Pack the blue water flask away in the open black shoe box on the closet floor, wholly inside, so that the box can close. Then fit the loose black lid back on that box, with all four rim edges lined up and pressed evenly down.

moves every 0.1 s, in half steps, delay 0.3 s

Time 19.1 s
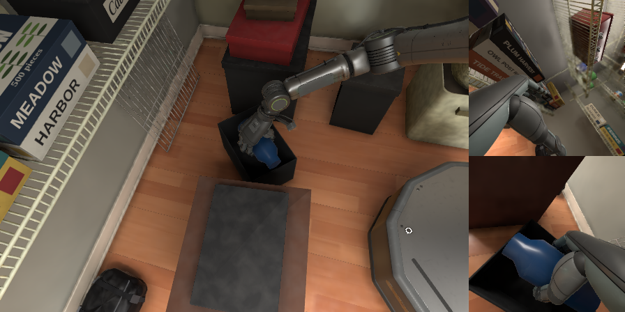C562 R499739383516598513415521452061t518512648i524591649m505591649r485594645l468601630e589654405 L596642161412489545546499589114t518513647i525376648m505375649r485375645l467377622e737657178

R501598498
R501580498
R500560500
R500548500
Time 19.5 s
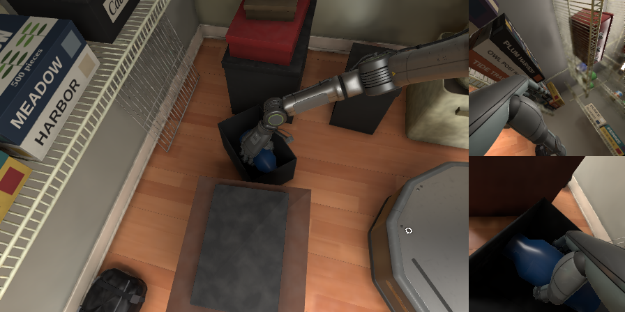C562 R499759383516598513415521452061t518512648i524591649m505591649r485594645l468601630e585662393 L596642161412489545546499589114t518513647i525376648m505375649r485375645l467377622e737657178

R500540500
R500536500
R500524500
hold
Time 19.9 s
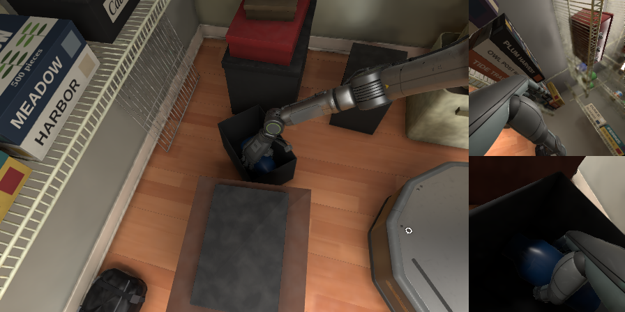C562 R499772382516598513415521452061t518512648i524591649m504591649r485594645l468601630e579666384 L596642161412489545546499589114t518513647i525376648m505375649r485375645l467377622e737657178

hold
hold
hold
Rt500533495i500483498m500489497r501495499l500499500
